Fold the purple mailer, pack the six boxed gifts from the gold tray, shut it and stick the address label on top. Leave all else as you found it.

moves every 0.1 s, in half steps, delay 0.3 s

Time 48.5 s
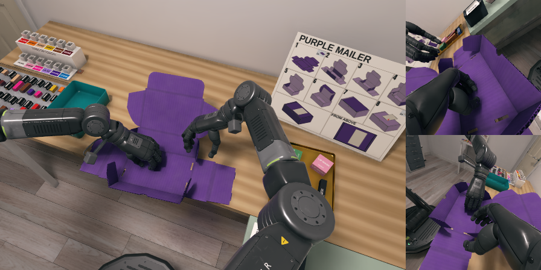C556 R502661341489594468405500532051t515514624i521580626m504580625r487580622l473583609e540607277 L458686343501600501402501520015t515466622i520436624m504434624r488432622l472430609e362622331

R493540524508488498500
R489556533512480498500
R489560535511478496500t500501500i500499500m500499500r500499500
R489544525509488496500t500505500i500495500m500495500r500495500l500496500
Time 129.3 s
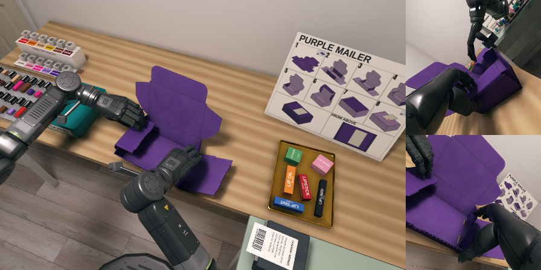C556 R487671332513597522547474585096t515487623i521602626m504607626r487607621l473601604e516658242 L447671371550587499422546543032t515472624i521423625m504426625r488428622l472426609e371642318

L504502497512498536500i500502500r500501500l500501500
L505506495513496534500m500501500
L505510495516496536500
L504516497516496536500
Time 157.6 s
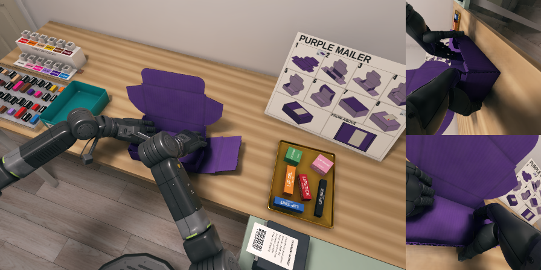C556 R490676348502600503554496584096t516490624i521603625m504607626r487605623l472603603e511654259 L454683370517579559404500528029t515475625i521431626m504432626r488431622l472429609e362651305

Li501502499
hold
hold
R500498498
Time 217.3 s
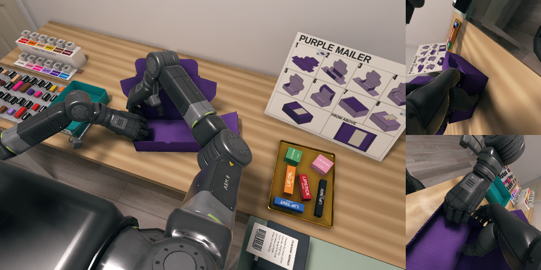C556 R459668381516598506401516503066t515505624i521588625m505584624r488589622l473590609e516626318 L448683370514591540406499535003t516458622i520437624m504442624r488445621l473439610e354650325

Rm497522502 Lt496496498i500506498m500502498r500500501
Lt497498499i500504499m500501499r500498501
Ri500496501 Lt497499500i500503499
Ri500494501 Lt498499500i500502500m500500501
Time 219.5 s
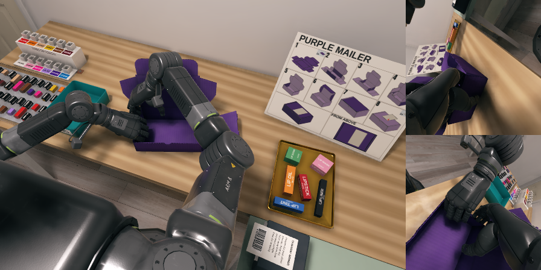C556 R460668381515599507401515503069t515505624i521591625m504587625r488589622l473590609e517627317 L448683370514591540407499536008t515460623i521435625m504440625r488443622l472440610e355650325

Lt500502500r500498500l500498500
Ri502479500 Lt500503500i500498500m500498500r500497500l500497500
Rm497522500 Lt500503500i500497500m500497500r500497500l500497500
Ri501478499 Lt500504500i500496500m500496500r500496500l500496500
Rm496523500 Lt500506500i500497500r500495500l500495500
Ri501477499 Lt500507500i500500499r500494500l500495500
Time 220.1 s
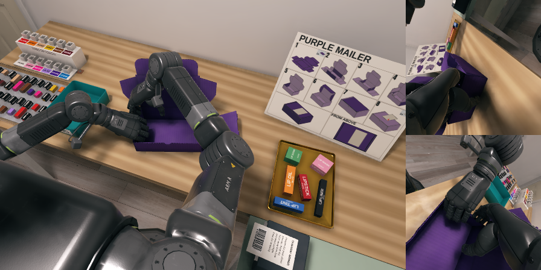C556 R460668381515599507401515503069t515505624i521591625m504586625r488589622l473590609e517627317 L448684370514591540407499536012t515463624i521433625m504438625r488441622l472438610e355650325

Ri501477499 Li500502500
Ri501476499m496524500 Lt500504500i500504500m500499500
hold
Ri501475499 Lt500501501
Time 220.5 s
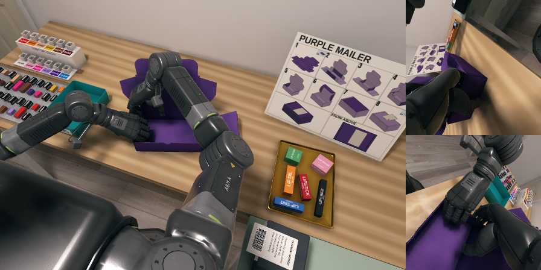C556 R460668381515599506401515503068t515505624i521591625m504586625r488589622l473590609e517627317 L448684370514591540407499536022t515469624i521431625m504435625r488435622l472432610e354650325

Rm496525500
Ri501474499
Rm496525499
Ri501473499m496526499
hold
Ri501472498
Rm496527499
Ri501471498 L504502507
Li501501500
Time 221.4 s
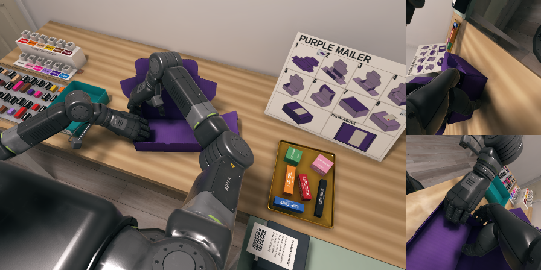C556 R460668381515599506401514503068t515505624i521591625m504586625r488589622l473590609e517627317 L448684370514591540407499536023t515472625i521434625m504434625r488433622l472432610e355650325

Ri501470498 L503502505
Rm495528498
Li499500500
R516544497i500469497 Li499500500
R514534497497500484500m495529498
R510522498497500486500i500469497
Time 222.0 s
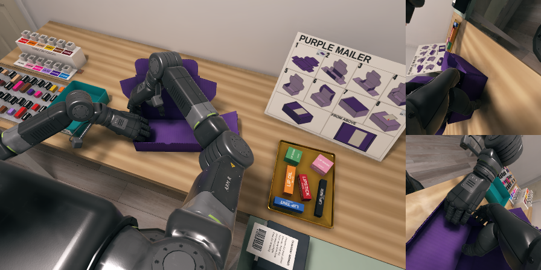C556 R460668381515599506401514504068t515505624i521591625m504586625r488589622l473590609e517627317 L448684371514591540407499536023t515472625i522434625m504434625r488433622l472432610e355650325

R506510499m496529498
R504498499498498490500i501468497
R507478496499500494500i500469496m497530498
R513460493498502498500i500485497m501504499
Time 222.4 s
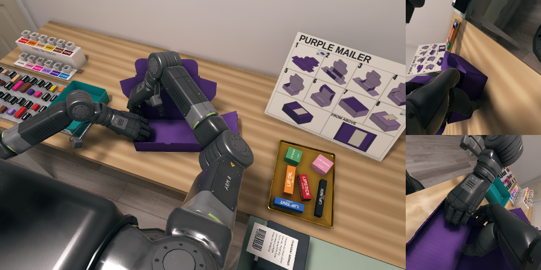C556 R460668381516599506401516504068t515505624i521590626m503586625r488589622l473590609e517627317 L448684371514591539407499536023t515472625i521434625m504434625r488433622l472432610e355650325

R507462494i500519503m504480502
R503484495500500500500i500527503m504476502
Ri499523502m502483501
Ri499512500
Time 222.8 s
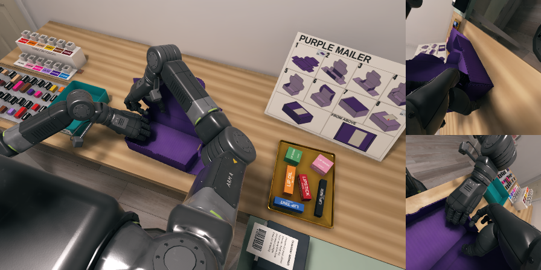C556 R461662381517598504402517504065t515505624i521560622m501610624r488589622l473590609e518625318 L448684371514591539407499536023t515472625i521434625m504434625r488433622l472432610e355650325

hold
hold
hold
R501498496
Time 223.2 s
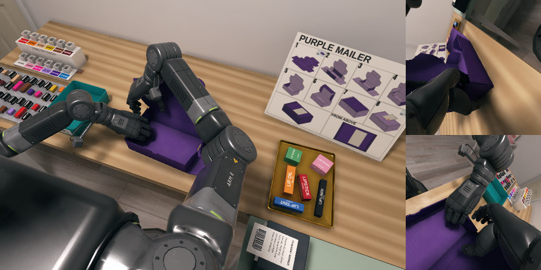C556 R461662381517598505402517504068t515505624i521587626m504589626r488589622l473590609e518625318 L448684371514591539407499536023t515472625i521434625m504434625r488433622l472432610e355650325

hold
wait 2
R534480477500502500500
R565464458500504502500t500501500i500499500m500499500r500499500l500499500e571500469
R566468453503516504500t500504500i500501500m500499499e575508458
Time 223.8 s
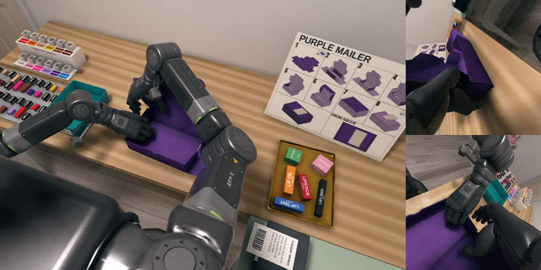C556 R461662381518598505402517504068t515505624i521588626m504588626r488589622l473590609e518625318 L448684371514591539407499536023t515472625i521434625m504434625r488433622l472432610e355650325

R547482460503530505500t500508500i500498500m500498499r500498500l500499501
R535490464502536508500t500501500i500502500m500500499
R531492465502536510500t500503500i500498500m500498500r500498500l500498501 L500498500498500500500t500503500i500498500m500498501r500498500l500498500
R533494462504538509500t500498500i500500499r500498500 L502494500491502506500t500507500i500494500m500494501r500494500l500494500
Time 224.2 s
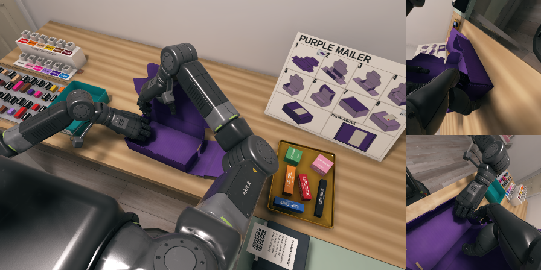C556 R472656373516599505402515513066t515507624i521588626m504587625r488588622l473589609e530625313 L449684371514591539407499536023t515472625i521434625m504434625r488433622l472432610e355650325

R533494462504538507500t500499500i500497500m500497501r500498500l500498500 L505490497482502512500t501502500i500498500m500498500r500498500l500498500
R535494464504536507500t500499500i500501500m500500501 L508490498476500513500t501506500i500494500m500494500r500494500l500494500
R536494466504536507500t500505500i500499500m500499500r500498500l499498500 L510492500474500514500t500501500i500499500m500499500r500499500l500499500
R534494468504536507500t500501500i500498500m500498500l499499500 L515496503475500516500t500507500i500493500m500493500r500493500l500493499
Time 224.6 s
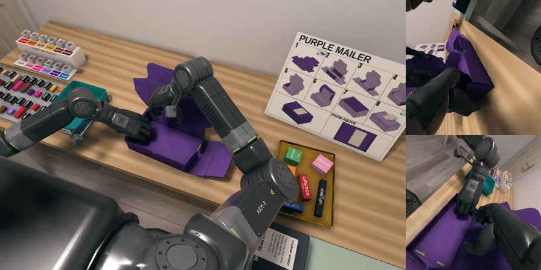C556 R479655366511599503409508540062t515510624i521587625m504585625r488586622l473588610e540631302 L449684371512593535407498537030t514476625i521431626m504431626r488430622l472428610e356650327

R535494472504536509500t500502500i500499500m500499500r500497500l500498500 L519498504475500516500t500501500i500499500m500499500r500499500l500499499
R534496478504536509500t500506500i500497500m500497500 L520500506475500516500t500506500i500494500m500494500r500494500l500494500
R533496483508536509500t500502500i500496500m500496500r500497500l500497500 L520504506477502515500t500510500i500491500m500491500r500491500l501493500
R532496485510536508500 L513512501486500509500t500513500i500488500m500488500r500488500l500489500
